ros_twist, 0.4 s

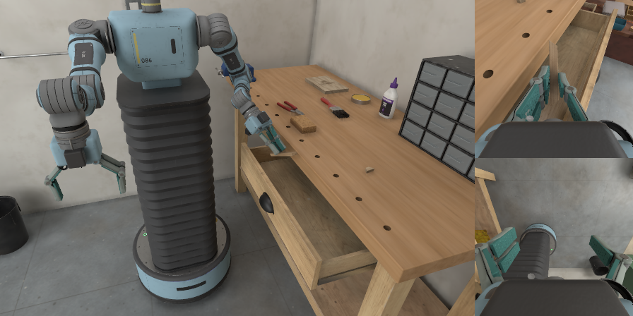R 552 -212 1022, 0 0 -100, 0 -100 0, 120. L 289 362 887, 72 37 -59, 46 -89 -1, 15. Camera 1167 -61 1465, -80 25 -54, 29 96 0

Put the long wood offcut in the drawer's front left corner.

right_twist: {linear: {x: 0.000, y: 0.000, z: 0.000}, angular: {x: 0.00, y: 0.00, z: 0.00}}
right_gripper: {position: 0.120}
left_twist: {linear: {x: -0.116, y: -0.034, z: -0.074}, angular: {x: 0.35, y: 0.38, z: -0.45}}
left_gripper: {position: 0.000}
